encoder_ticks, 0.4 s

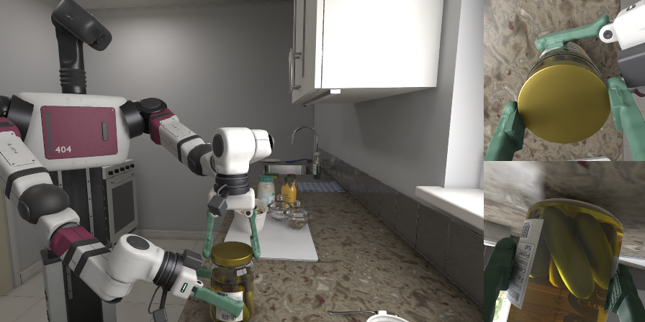R joints 47 -13 20 -109 36 86, 566 154 54, 38 79 -48, -90 44 0, 92. L joints 59 16 53 -162 111 -32, 569 159 145, 0 -1 -100, -65 -76 1, 82. Torso joints 881. Camera 1009 -182 401, -76 64 -14, 64 77 0
2585,1901,2280,807,2462,3024,92,2722,2226,2647,205,3308,1680,82,881

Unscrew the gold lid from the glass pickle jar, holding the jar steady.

2573,1901,2303,792,2467,3037,70,2722,2227,2652,202,3312,1888,66,881
